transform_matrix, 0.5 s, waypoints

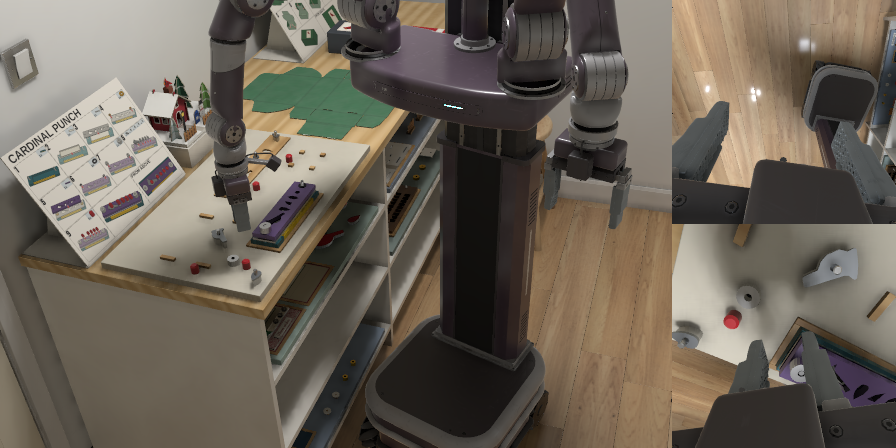R 424 -293 102, 0 0 -100, -59 -81 0, 32. L 364 424 340, 0 0 -100, 0 -100 0, 94. Base. Camera 1393 782 1048, -63 -53 -56, -60 80 -7
right matrix: 0.806 -0.592 -0.002 0.424 -0.592 -0.806 0.003 -0.293 -0.003 -0.002 -1.000 0.102; gripper: 0.032
left matrix: 1.000 0.000 -0.002 0.364 0.000 -1.000 -0.001 0.424 -0.002 0.001 -1.000 0.340; gripper: 0.094
base: 0.000 0.000 0.000

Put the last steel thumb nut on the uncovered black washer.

right matrix: 0.545 -0.839 0.005 0.472 -0.839 -0.545 -0.002 -0.288 0.005 -0.003 -1.000 0.068; gripper: 0.046
left matrix: 1.000 0.000 -0.001 0.364 0.000 -1.000 -0.001 0.424 -0.001 0.001 -1.000 0.340
